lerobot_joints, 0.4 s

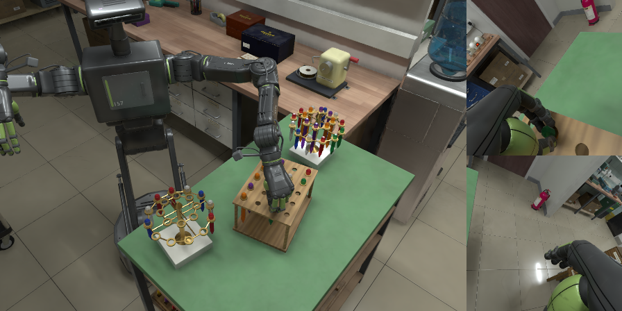R joints 129 68 -82 114 -85 98 -134, 397 -298 414, -1 0 -100, 100 0 -1, 96, tips 15 -12 123, 21 106 124, 4 106 125, -13 107 122, -28 104 102. L joints 106 55 -114 78 80 -49 38, 620 386 170, 1 -1 -100, -99 -14 -1, 10, tips 15 -34 125, 24 -58 126, 6 -60 125, -10 -40 61, -21 -39 56. Torso joints 460. Base. Camera 1297 84 1067, -71 18 -68, 25 97 0
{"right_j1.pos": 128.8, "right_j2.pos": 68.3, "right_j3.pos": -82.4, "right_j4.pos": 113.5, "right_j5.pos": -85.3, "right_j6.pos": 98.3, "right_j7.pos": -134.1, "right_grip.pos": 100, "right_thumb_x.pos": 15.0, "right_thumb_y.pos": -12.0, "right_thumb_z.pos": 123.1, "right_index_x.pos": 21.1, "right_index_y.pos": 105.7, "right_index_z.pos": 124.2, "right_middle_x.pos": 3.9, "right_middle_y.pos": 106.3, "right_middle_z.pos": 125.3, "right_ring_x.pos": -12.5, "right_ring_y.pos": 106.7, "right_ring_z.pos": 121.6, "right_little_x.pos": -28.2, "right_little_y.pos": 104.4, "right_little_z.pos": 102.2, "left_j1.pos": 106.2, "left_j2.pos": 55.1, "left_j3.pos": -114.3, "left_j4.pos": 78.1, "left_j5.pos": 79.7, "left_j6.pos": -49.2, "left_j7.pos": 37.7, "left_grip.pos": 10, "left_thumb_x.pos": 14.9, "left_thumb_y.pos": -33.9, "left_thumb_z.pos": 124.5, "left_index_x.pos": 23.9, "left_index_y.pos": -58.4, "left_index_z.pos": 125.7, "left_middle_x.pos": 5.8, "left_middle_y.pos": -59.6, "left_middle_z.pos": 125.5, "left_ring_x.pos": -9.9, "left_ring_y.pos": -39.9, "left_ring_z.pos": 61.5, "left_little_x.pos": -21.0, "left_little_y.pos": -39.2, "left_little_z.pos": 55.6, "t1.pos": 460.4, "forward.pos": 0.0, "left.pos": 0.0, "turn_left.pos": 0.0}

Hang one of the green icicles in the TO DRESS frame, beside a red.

{"right_j1.pos": 128.8, "right_j2.pos": 68.3, "right_j3.pos": -82.4, "right_j4.pos": 113.5, "right_j5.pos": -85.3, "right_j6.pos": 98.3, "right_j7.pos": -134.1, "right_grip.pos": 100, "right_thumb_x.pos": 14.9, "right_thumb_y.pos": -12.0, "right_thumb_z.pos": 123.1, "right_index_x.pos": 21.1, "right_index_y.pos": 105.6, "right_index_z.pos": 124.3, "right_middle_x.pos": 3.9, "right_middle_y.pos": 106.3, "right_middle_z.pos": 125.3, "right_ring_x.pos": -12.6, "right_ring_y.pos": 106.7, "right_ring_z.pos": 121.6, "right_little_x.pos": -28.2, "right_little_y.pos": 104.3, "right_little_z.pos": 102.2, "left_j1.pos": 106.2, "left_j2.pos": 55.1, "left_j3.pos": -114.3, "left_j4.pos": 78.3, "left_j5.pos": 79.5, "left_j6.pos": -49.2, "left_j7.pos": 38.1, "left_grip.pos": 0, "left_thumb_x.pos": 15.7, "left_thumb_y.pos": -40.5, "left_thumb_z.pos": 123.0, "left_index_x.pos": 23.1, "left_index_y.pos": -54.6, "left_index_z.pos": 124.4, "left_middle_x.pos": 5.7, "left_middle_y.pos": -56.6, "left_middle_z.pos": 124.3, "left_ring_x.pos": -9.8, "left_ring_y.pos": -41.5, "left_ring_z.pos": 59.2, "left_little_x.pos": -21.0, "left_little_y.pos": -40.1, "left_little_z.pos": 53.8, "t1.pos": 460.4, "forward.pos": 0.1, "left.pos": 0.0, "turn_left.pos": 0.0}
